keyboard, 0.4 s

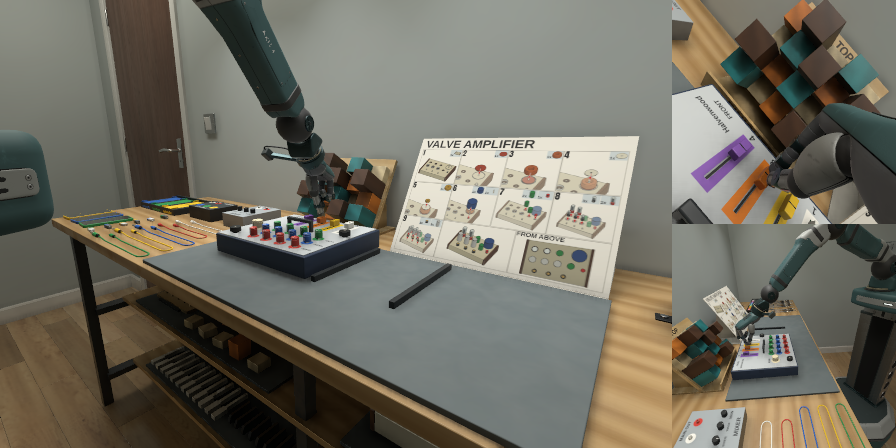R -39 170 868, 2 100 4, 48 -4 88, 0, tips 14 40 124, 18 50 125, 6 44 73. Base. Camera 266, 0 23 97, 100 1 0

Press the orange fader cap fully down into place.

> f5 w1 k1 j1 thumb -1 -8 3 index -1 9 3 middle 0 0 1
